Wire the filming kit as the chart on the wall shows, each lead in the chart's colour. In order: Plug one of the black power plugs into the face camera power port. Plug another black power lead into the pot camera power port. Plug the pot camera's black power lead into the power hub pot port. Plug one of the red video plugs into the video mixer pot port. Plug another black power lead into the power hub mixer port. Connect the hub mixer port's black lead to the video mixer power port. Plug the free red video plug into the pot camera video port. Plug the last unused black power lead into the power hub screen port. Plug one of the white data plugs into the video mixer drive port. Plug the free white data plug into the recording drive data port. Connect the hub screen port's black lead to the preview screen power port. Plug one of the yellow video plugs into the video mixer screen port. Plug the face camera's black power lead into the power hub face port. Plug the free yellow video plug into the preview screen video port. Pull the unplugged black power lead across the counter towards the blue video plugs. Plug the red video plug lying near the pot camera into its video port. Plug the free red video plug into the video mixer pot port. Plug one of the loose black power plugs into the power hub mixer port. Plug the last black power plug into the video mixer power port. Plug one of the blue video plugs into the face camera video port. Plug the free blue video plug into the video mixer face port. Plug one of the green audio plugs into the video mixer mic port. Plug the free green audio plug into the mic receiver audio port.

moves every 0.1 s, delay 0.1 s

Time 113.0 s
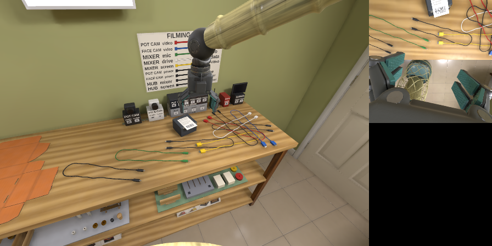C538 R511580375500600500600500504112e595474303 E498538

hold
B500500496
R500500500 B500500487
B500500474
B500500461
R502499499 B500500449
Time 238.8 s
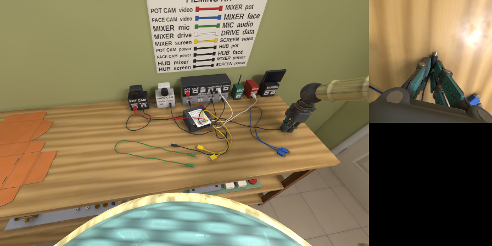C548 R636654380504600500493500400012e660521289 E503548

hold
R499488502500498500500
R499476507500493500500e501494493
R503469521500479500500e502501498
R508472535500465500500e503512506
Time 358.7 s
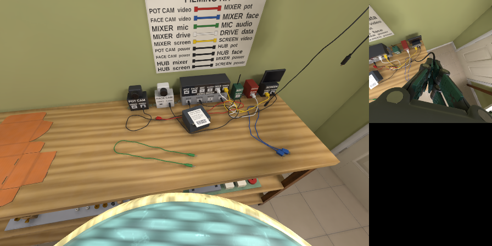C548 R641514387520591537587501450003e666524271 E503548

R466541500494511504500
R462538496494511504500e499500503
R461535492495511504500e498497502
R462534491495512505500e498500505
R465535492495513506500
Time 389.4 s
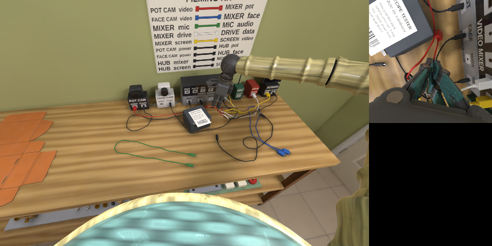C548 R542632407488599505534500594003e640554329 E503548

R491471498501495503500e501491497
R489471497500495502500e498489499
R488471495500494501500e496490501
R486472494500492500500e493488503
R484473494500492499500e490487505
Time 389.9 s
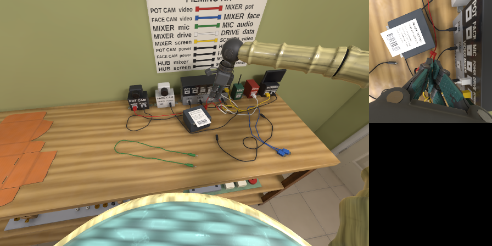C548 R536616405484599504522500597003e639548329 E503548

R483475494499492498500e489488506
R485479495499493498500e490491506
R489483496500495499500e492491504
R494491497500497500500e496495502
hold
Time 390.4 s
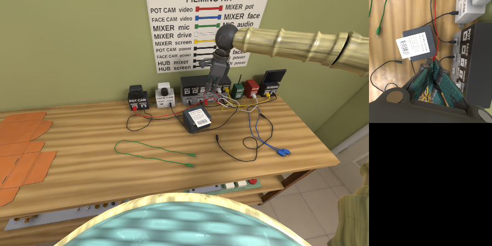C548 R530607403486599502512499599003e635543331 E503548

hold
hold
hold
hold
hold
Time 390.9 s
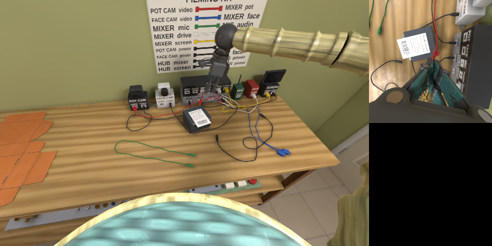C548 R530607403486599502511500599003e635543331 E503548

hold
hold
hold
hold
hold
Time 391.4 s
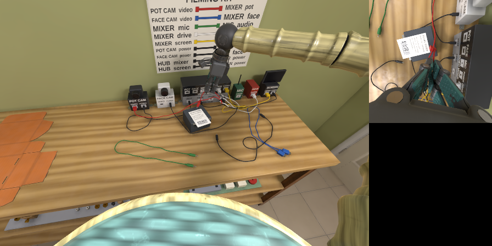C548 R530607403486599502511500599003e635543331 E503548

hold
hold
hold
hold
R487499497500497499500
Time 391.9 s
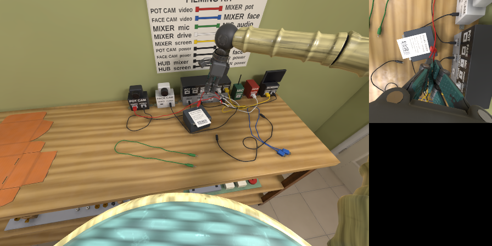C548 R530607403486599502511500599003e635543331 E503548

R473498494500494499500
R463498493500492498500e476497517
R460498492500491498500e473497518
R460499490500491498500e471496518
R461500489500492499500e473496516
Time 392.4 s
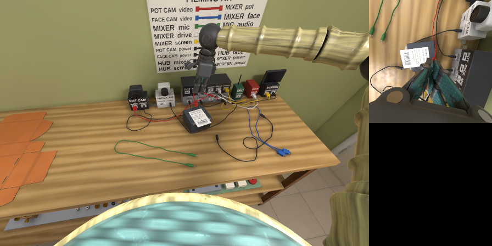C548 R512606399490599500497500600003e622540339 E503548

R461502488500493499500e473497515
R461504487500494499500e472498515
R461505486500495499500e473499514
R461506485500495500500e473499513
R462507484500495500500e470499513
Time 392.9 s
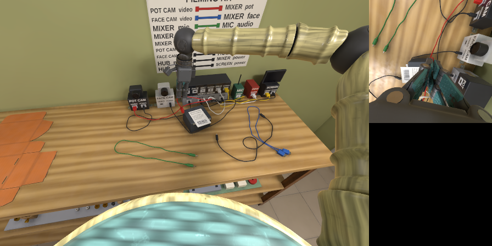C548 R491609392492600499485500599003e607539347 E503548

R464507485500495499500e471499512
R469505487500496500500e475500510
R474503490500497500500e481500507
R485501494e488500504
R495500498e497501501
